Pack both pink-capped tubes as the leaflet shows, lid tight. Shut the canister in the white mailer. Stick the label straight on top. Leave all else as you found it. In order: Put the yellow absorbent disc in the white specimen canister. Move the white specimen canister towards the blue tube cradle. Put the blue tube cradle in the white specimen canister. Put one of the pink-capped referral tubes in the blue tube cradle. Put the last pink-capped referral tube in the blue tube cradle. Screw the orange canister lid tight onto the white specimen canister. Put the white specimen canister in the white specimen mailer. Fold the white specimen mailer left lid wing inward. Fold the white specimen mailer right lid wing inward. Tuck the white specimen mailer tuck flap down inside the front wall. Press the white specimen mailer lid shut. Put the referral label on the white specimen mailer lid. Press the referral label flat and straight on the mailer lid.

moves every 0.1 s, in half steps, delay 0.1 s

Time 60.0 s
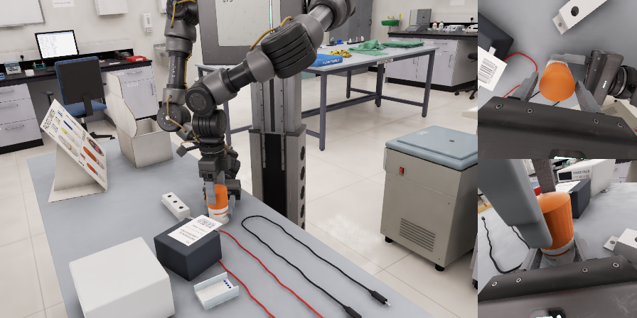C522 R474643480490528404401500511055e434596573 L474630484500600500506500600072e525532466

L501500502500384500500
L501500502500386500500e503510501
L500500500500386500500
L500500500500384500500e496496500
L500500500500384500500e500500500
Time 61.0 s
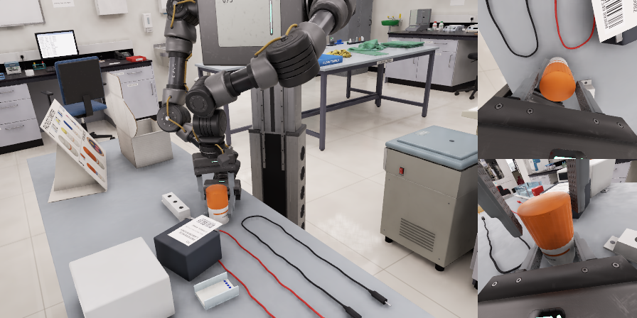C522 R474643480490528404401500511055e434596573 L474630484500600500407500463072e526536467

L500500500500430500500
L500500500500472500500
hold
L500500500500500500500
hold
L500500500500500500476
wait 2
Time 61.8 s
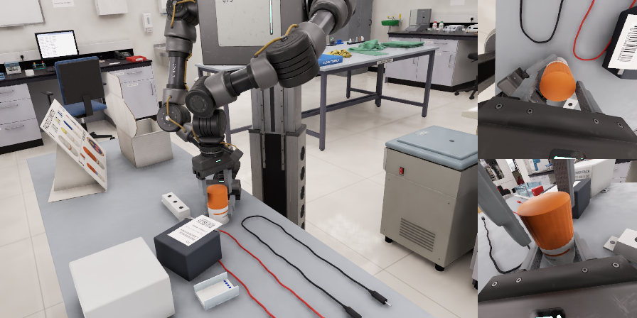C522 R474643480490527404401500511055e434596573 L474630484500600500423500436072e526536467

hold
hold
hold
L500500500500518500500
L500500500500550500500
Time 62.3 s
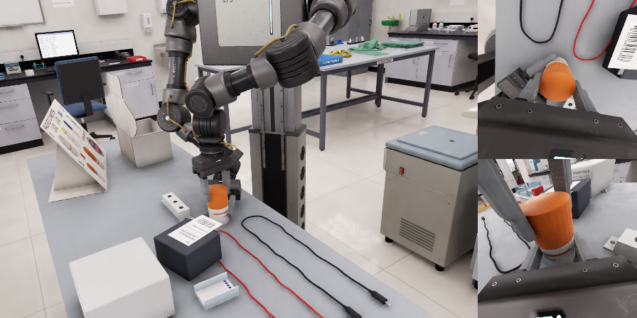C522 R474643480489527404401500512055e435596573 L474630484500600500421500439059e526536467

L501500502500578500500
L501500502500592500500
L501500502500592500500e486472498
L500500500500584500500
L500500500500570500500
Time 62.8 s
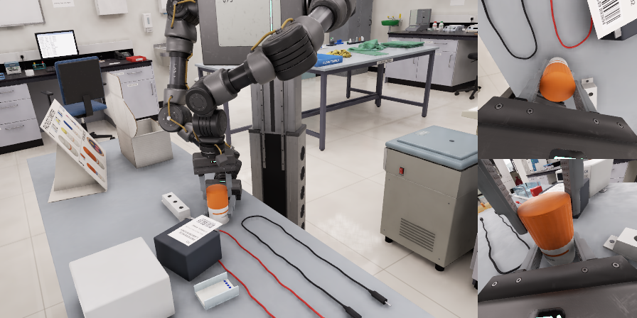C522 R474643480488528405401500513057e435596573 L474630484500600500400500503058e524530466

L500500500500556500500
L500500500500542500500
L500500500500528500500
L500500500500520500500
hold
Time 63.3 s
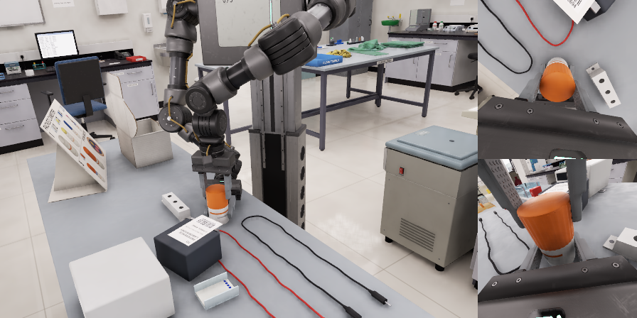C522 R474643480487528405401500514056e436596573 L474630484500600500405500532058e523528466

hold
hold
R502500499500494500527
hold
hold
hold
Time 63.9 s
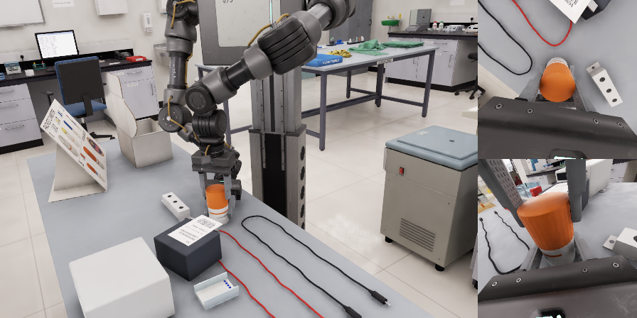C522 R474643480488528405401500512065e435596573 L474630484500600500406500534058e522528466

hold
hold
R503496514 L502484499
R503490538 L502452499
R507486559 L506428499
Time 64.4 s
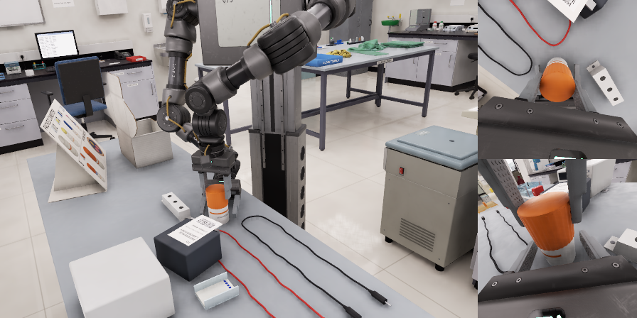C522 R474643482490528404401500511083e433596575 L475628484500600500406500535058e523525465

R506480566 L516424501500504500500
R507470559 L545442500502512499500
R505464547e489506541 L581464496502524499500e561462465
R505464529e495506538 L610486492500534500500e582472462
R503472519e498504532 L623492492500538500500
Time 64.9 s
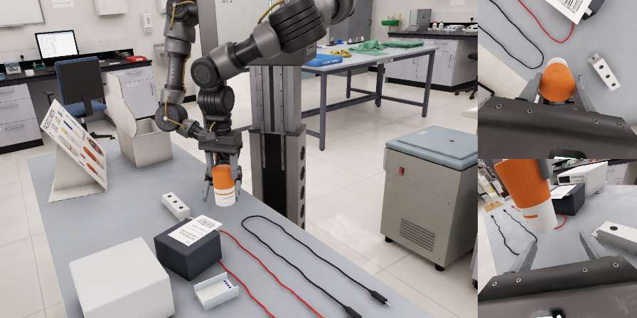C522 R476636496490528405401500510083e430598585 L486614484500600500411500546058e535515458

R503482510e500502518 L624492494502538499500
L623490495502538499500
L614492495499534498500
L597494497499528498500
L572496496500522500500
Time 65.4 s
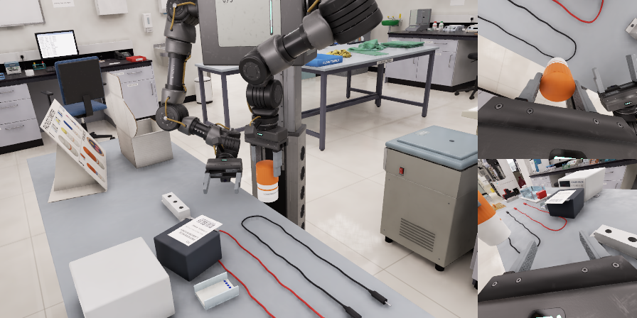C522 R476633498490528404401500511083e430598587 L515612482500600500430500571058e560512452

L546496497502514499500
R498500501 L522498500
L507498501499502498500
hold
hold
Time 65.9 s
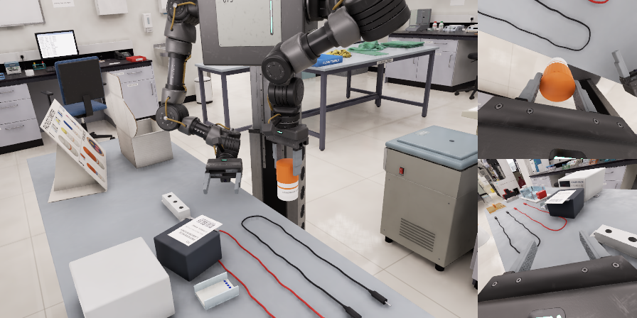C522 R476633498490528404401500511083e430598587 L524612482500600500436500577058e566511451

hold
hold
B499500501
B495500503
B488500506
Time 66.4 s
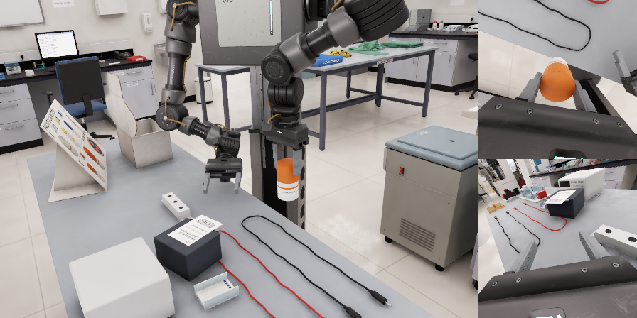C522 R476633498490528404401500510083e430598588 L524612482500600500436500577058e567511452

B480500509
B472500512
B466500514
B460500518
B454499522
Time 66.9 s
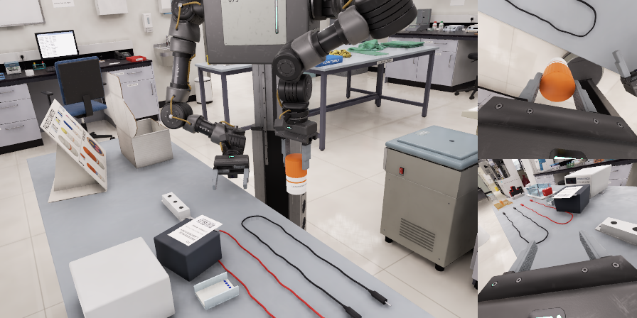C522 R485633508494528404400500506083e436598597 L534612494500600500433500574058e579511468

B448499525
R503498503 B443499527
B438499529
B435498533
L501498502 B430498535
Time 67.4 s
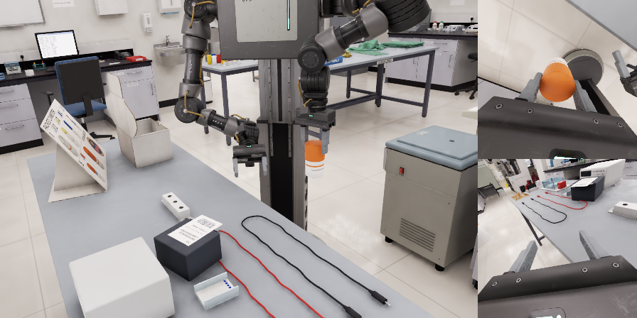C522 R504633531503528404400500497083e447598616 L553612522500600500426500567058e602511503

B428498536
B426498536
B423497539
B423497538
B422497538
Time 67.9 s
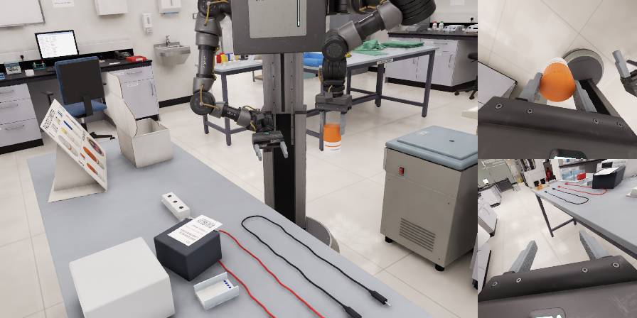C522 R525633565516528405401500483083e457598642 L576612563500600500418500557058e626511550

B423497536
B424497537
B426497536
B430498534
B432498532
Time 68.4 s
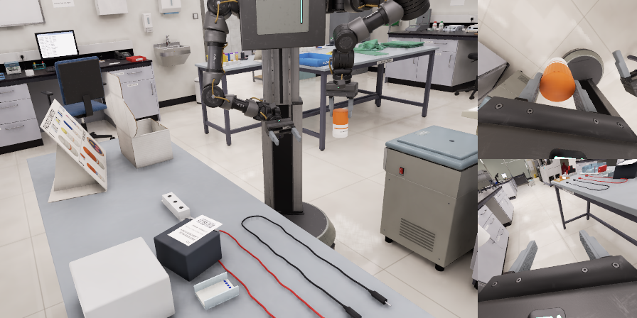C522 R542633603529528408405500470083e464598670 L592612608500600500411500545058e644511601

B436498531
B440498530
B445498527
B451499523
B456499520
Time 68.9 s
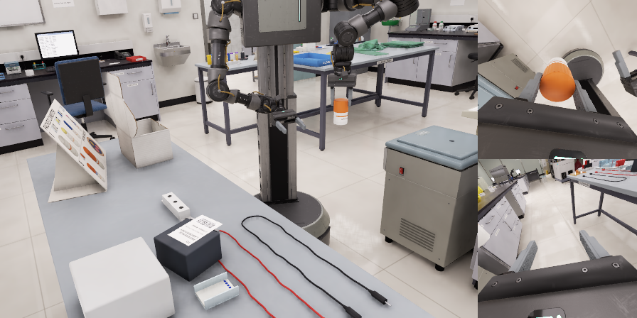C522 R552633635538528412408500460083e467598692 L601612645500600500407500536058e653511642

B463499517
R498502496 L498500496 B469499516
B476499511
B484499507
B491499504
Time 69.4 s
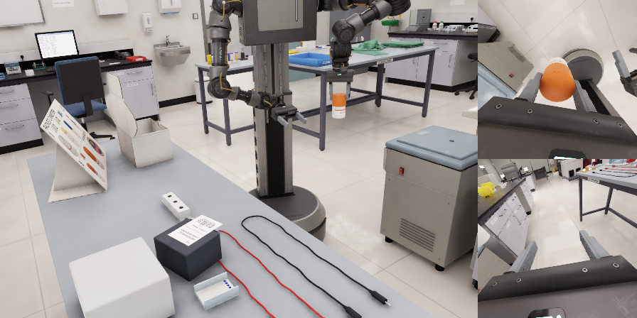C522 R555633652543528414410500455083e468598703 L604612664500600500405500531058e655511661

B497499501
B502499495
B506499487
B509499478
R498500500 L498500498 B512499470
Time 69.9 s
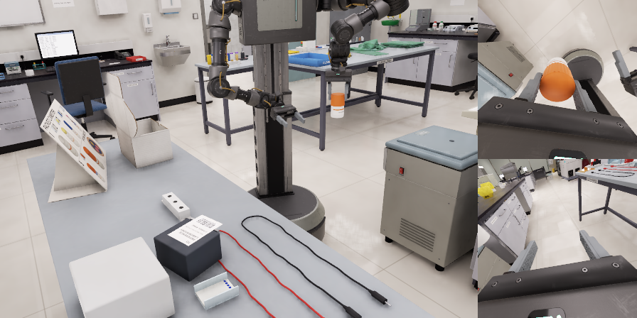C522 R552633651540528413409500458083e466598705 L601612662500600500406500533058e652511656

L496500498 B514499461
B517499453
B519499446
R498500500 B522498439
B523498433
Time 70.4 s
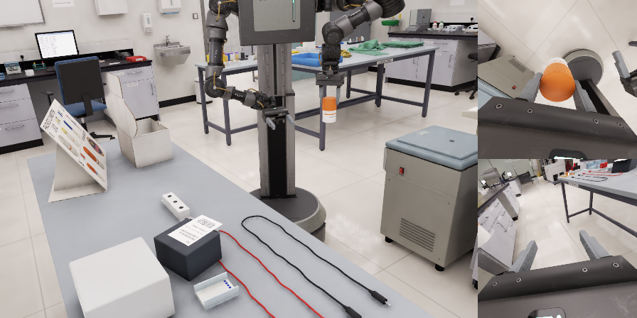C522 R535633642525528407404500474083e459598710 L586612645500600500413500549058e633511628

R496500500 L498498498500502500500 B525498428
B527498424
L498498500 B528498419
B528497418
B529497414
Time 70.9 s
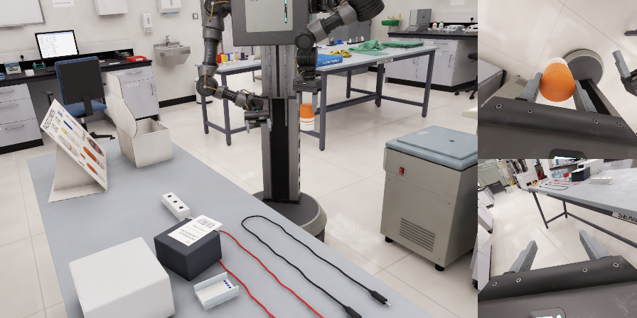C522 R506633634499528404400500501083e450598721 L555612623500600500430500571058e595511593

B530497414
B529497417
L498498501 B529497417
B528497420
B526498425
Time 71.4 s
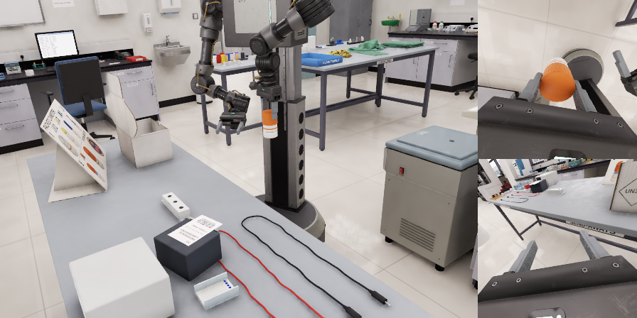C522 R471633636469528409405500532083e445598735 L514612609500600500455500590058e543511569

B525498428
B523498432
L501498501 B521498438
B519498444
B517498451
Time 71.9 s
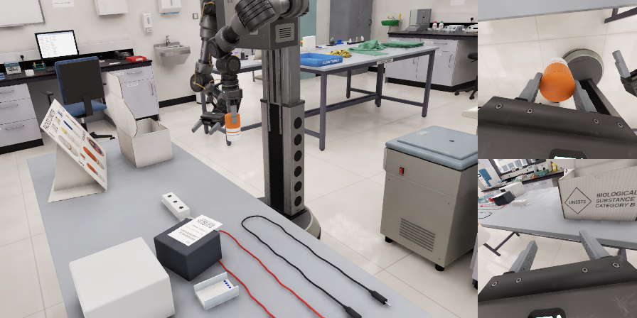C522 R444633645447528420416500555083e444598747 L479612608500600500479500598058e499511562

B514499459
L504498501 B512499466
R503498499 B509499473
B506499481
R501500498 B502499491
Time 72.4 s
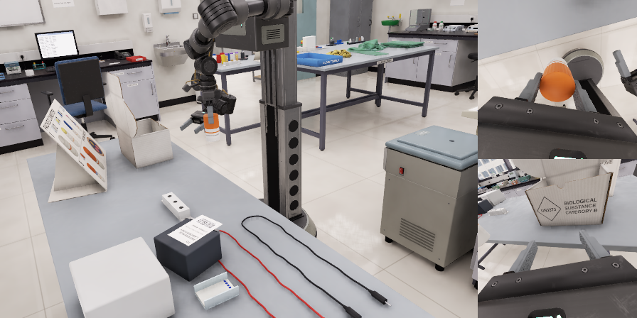C522 R431633651438528427424500565083e444598752 L461612611500600500492500600058e478511562

R503500499 L503498499500498500500
hold
hold
hold
hold
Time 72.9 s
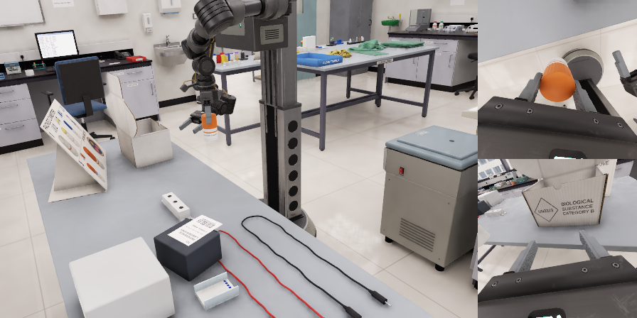C522 R431633652437528428425500566083e445598752 L461612611500600500492500600058e478511562

hold
hold
hold
R467466502510472510460 L466472504500522500500 B500500500
R433434507520446522460 L429446509500544500500
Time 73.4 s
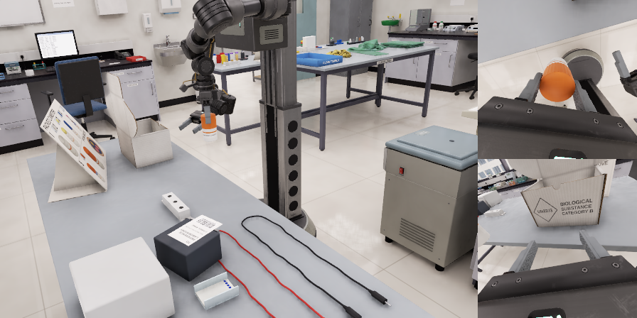C522 R431633652438528427424500565083e440597754 L461612611500600500493500600058e476510563

R407414513522430530460 L405430517500554500500
R410416515519428533463 L403434523500554500500
R415412511515426535500 L407432525500550500500
R420412504512430532500e353322541 L410432524500548500500
R415412502518452512500e383328523 L410440524501546503500
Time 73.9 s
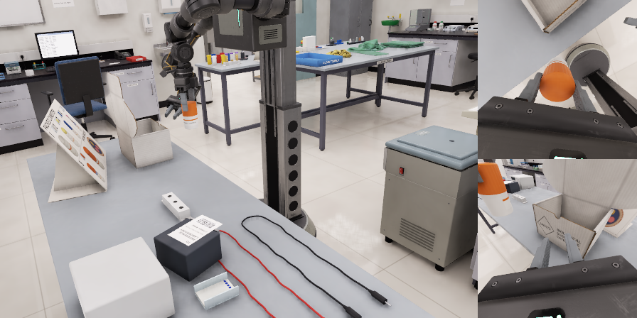C522 R410612654479530407406469511028e395562770 L438595616501600500537500593058e466495573

R409416501526476489500 L408456523501544503500
R404414496533492477500 L402474522500540500500
R400412491535498473500 L392486519500538500500e447488576
R397418489537500474500 L388504514499536502500e446500582
R395428493539500478500 L389514508499534502500
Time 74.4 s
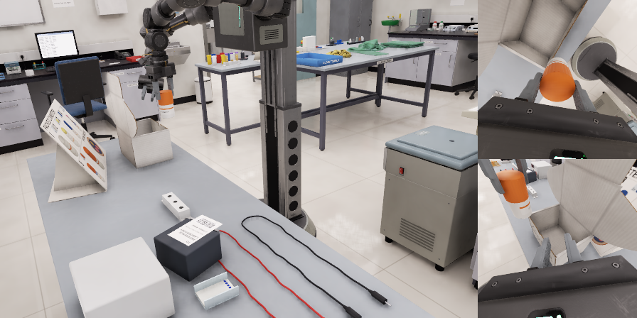C522 R387591653499551414403480489028e378525768 L413587621501600500568499574058e455491590

R394442497547492489500 L399518506499530502500
R396460507555482500500 L416514504499526502500
R395480518561470510500 L442510503501518503500
R396492523562464516500 L466506500501510503500
R408498523556464514500 L488504498499504502500
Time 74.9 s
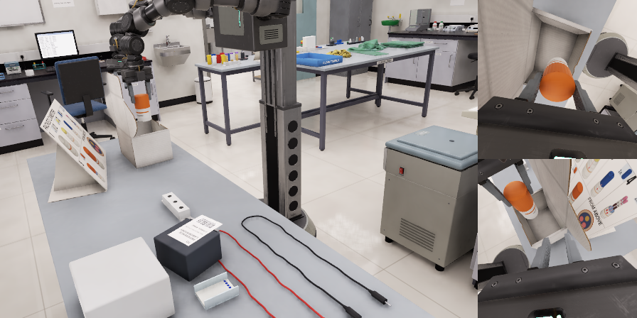C522 R360581655510582444405491470028e374499746 L392590623500600500582500557058e446495606

R424500518544468510500
R448500513530476507500
R468502508519486503500
R485502506510492503500
hold
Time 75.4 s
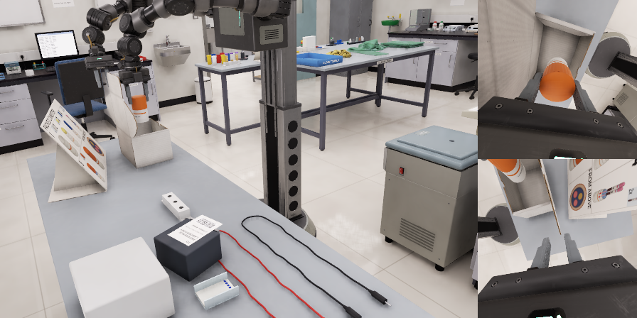C522 R345580658513595473413498450028e379493722 L391591623499600500583501556058e446496607

hold
R503502499500500500500
hold
hold
L501534498
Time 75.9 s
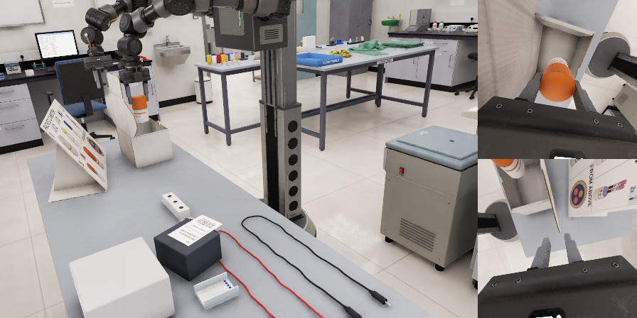C522 R345580659513596474414497449028e379493722 L391591623500600500583501556058e446496607

L501570498
L500594500
L496590498500500500500e493578517
L498592499e496586520
L501590498e499588522
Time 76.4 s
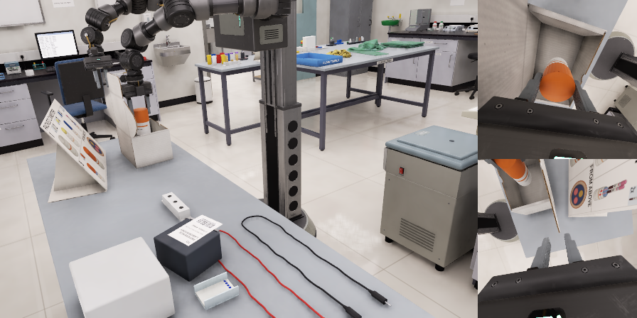C522 R345581658513596474414497449028e379493722 L390609623500600500583500556058e444513610

L501582498e502578526
L502574501e503572531
L500556500e505556528
L500534500e503536520
L500514500
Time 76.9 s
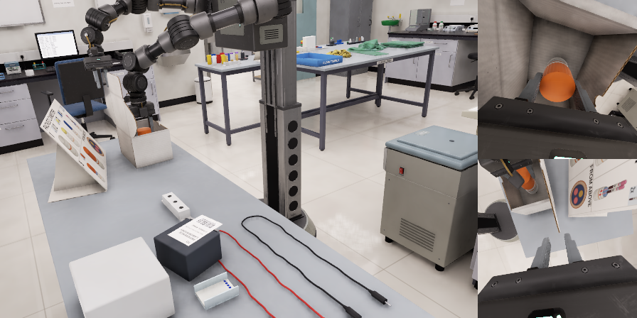C522 R345581659513596474414497449028e379493722 L391628622500600500583500556058e445529617

hold
hold
hold
hold
L500500500500500500515
hold
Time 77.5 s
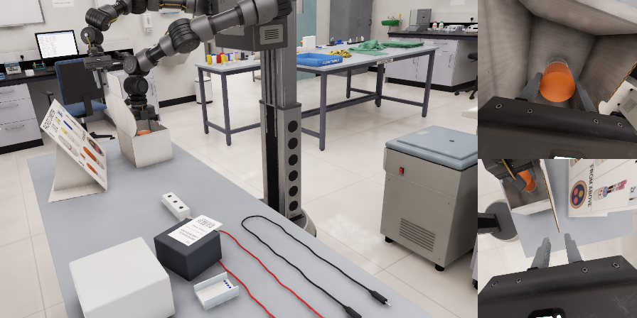C522 R345580659513596474414497449028e379493722 L391629622500600500583500556058e445530617

hold
hold
L500486500
L500444500
L507408495500498500500
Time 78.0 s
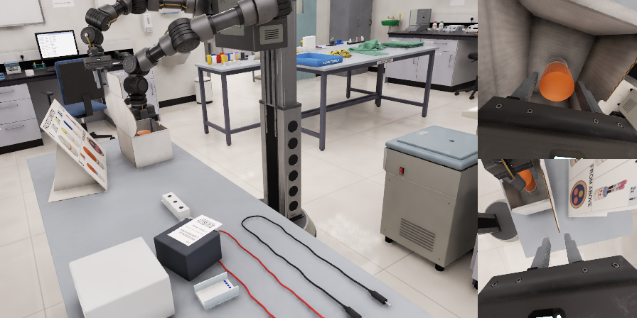C522 R345581659513596474414497449028e379493722 L391625622500600500583500556073e445526615

L527400483504492502500
L553414465505486503500
L579434447509478505500
L592444436511474506500
L587442427512480507500
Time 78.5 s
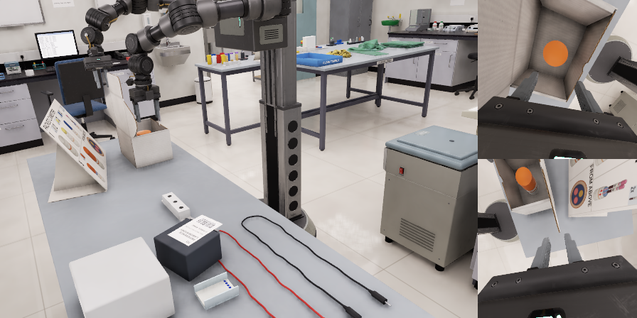C522 R345580659513596474414497449028e379493722 L404605613496600504574500567073e456511585

L571432425512496507500
L547422421511518508500
L526418419509532512500
R499500502 L503426411508534511500
L485440401508526511500
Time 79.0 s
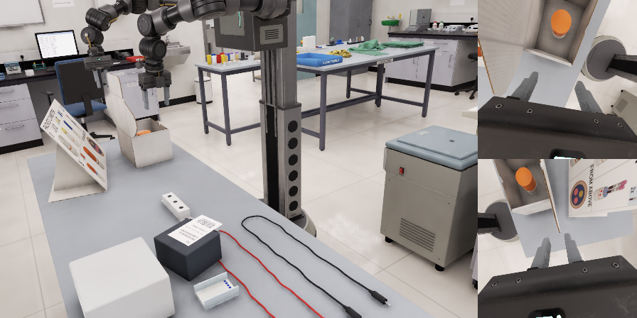C522 R345580659513596474414497449028e379493722 L414587593488598514583502556073e477499563

L466462395509510509500
L453478393511498508500
L455490407511492506500
L463496430507494504500
L474498456504496502500
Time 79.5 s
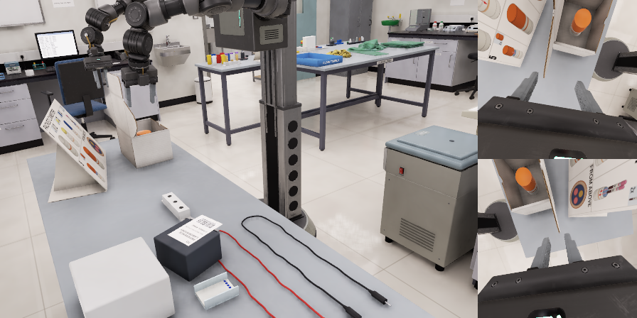C522 R345581658513596474414497449028e379493722 L405581569482596523584503555073e477498563

L485500474
hold
hold
hold
hold
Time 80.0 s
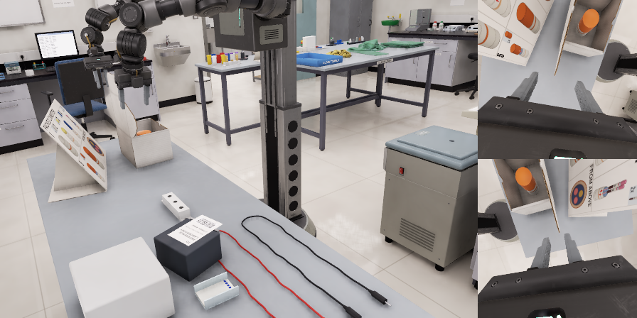C522 R345580659513596474414497449028e379493722 L403581566482596523583503555073e475498565

R504524493500498500500 L494524503500502500460
R506550485 L487546507500504500460
R508564481500498500500 L487562511500504500460
R506558481 L486558513500502500466
R508550486 L492550511
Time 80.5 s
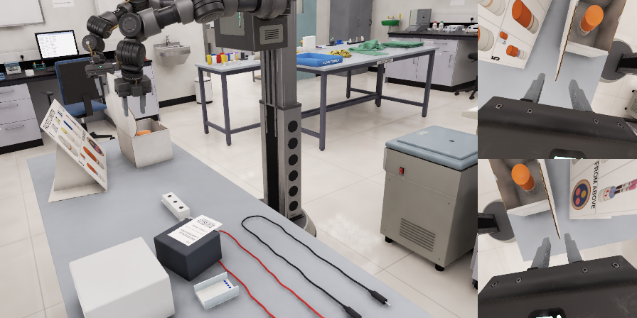C522 R346591655513596474414498448028e380501718 L401591568483596523584502554034e471505567

R508538489 L493538510
R505522496 L499522506
hold
hold
hold
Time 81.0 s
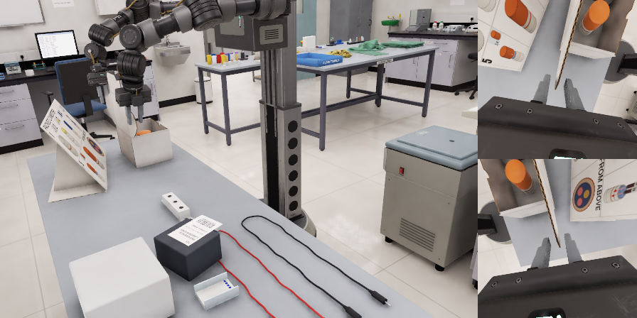C522 R347596654513596474414497448028e380505716 L400596569483596523584502553028e469508569

hold
hold
R500500500500500500472 L500500500500500500472
hold
hold
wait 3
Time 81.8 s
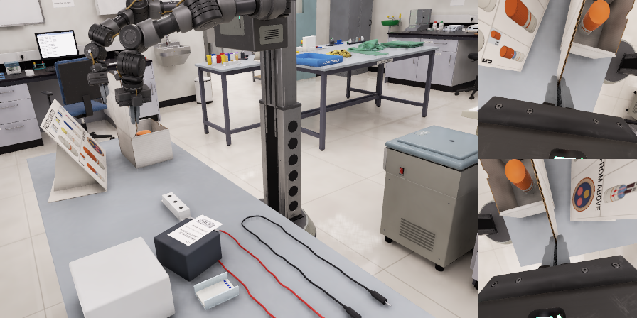C522 R347596654513596474414497448002e380505716 L400596569483596523584502553003e469508569

R507500504500508500500 L504500505500492500500
R519500508500522500500 L516500513502478501500
R532502513500538500500 L526502523502462501500
R542502514498548499500 L533502532501452503500
R550502513496556498500 L534502539503444504500
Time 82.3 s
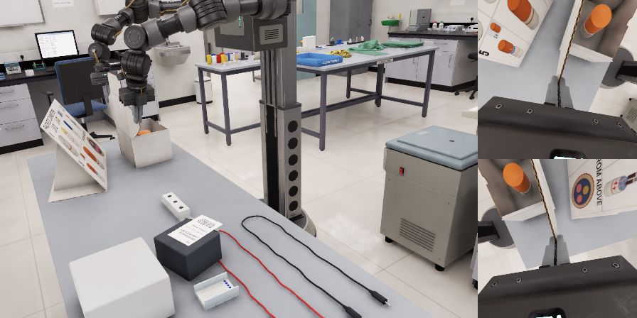C522 R351597656508596472406497465002e377504726 L403597572478596519573503568002e478510561

R555502507496562498500e488502555 L533502545504438502500
R561502501496566498500 L528502554504434502500
R564502496496568500500 L525502559503432504500
R565504490496570500500 L518504564502430505500
R564504482493572501500 L514504567502430505500e478514515
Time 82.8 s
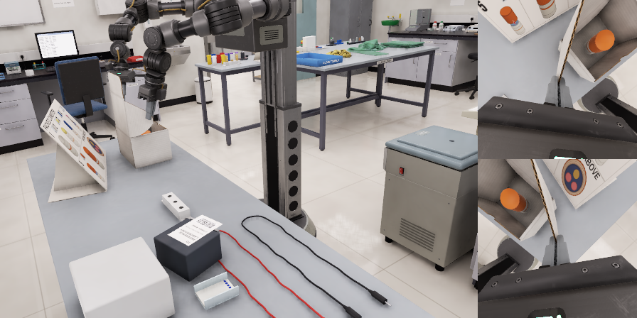C522 R366597657490595470402496520002e375506734 L411597584469595505526504597002e486515557

R562506474493572501500 L505506566503430506500e460510528
R557508470493568501500 L500508564502434508500
R550510466492564502500 L493510560501436510500
R544510465491558504500 L488510555501440510500e431498556
R536508467491552504500 L485510549501448510500e431484560
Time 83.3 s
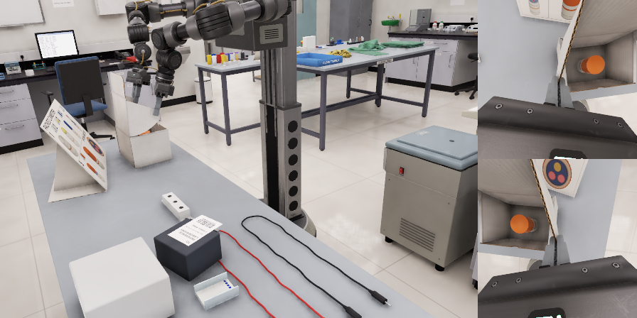C522 R380599650471592475430498572002e380510718 L411599599465592486467502594002e472517567

R530508471492546502500 L486508542500454509500e434478562
R522512480491532509500 L492512532498468512500e452484551
R517522493486516517500 L503522520491484520500e469496536
R515532506484504525500 L513532509484496525500e479512527
R515538510482500529500 L517538507482500529500e483530527
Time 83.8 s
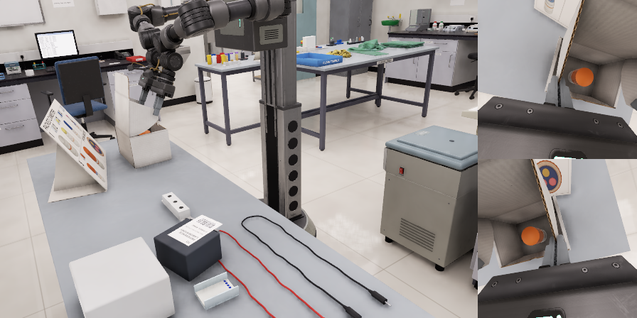C522 R386602646456586475454502589002e385516707 L409602607458586472442498581002e461515579

R512540511484498530500 L515540506482504529500e488546526
R508538511486494529500 L514538503482506524500
R504532509488494526500 L512532499484506521500
R503526506491494520500 L509526500486504517500
R503518504494496515500 L506520501491504513500
